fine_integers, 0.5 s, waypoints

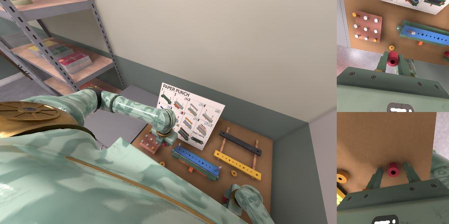R 251 -227 20, 0 0 -100, -100 -1 0, 58. L 265 177 243, 1 -1 -100, 0 -100 1, 27. Base. Camera 77 40 789, 53 33 -78, 53 -85 0
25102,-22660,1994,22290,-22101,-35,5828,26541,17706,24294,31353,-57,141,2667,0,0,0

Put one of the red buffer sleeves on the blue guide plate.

25119,-22673,2012,22286,-22108,-28,1928,26541,17715,24294,31353,-57,137,1874,2,0,-1
